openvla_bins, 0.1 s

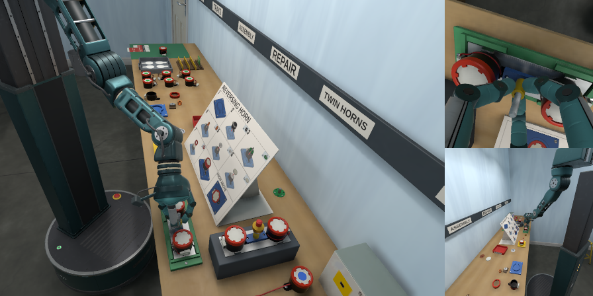R -121 204 767, 8 86 50, -4 -50 87, 12, tips 0 -14 152, 12 7 152, -13 7 152. Base. Camera 685, 8 -79 -60

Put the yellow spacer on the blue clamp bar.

128 126 127 128 128 128 25 128 127 128 129 128 128 127 129 128 128 128 128
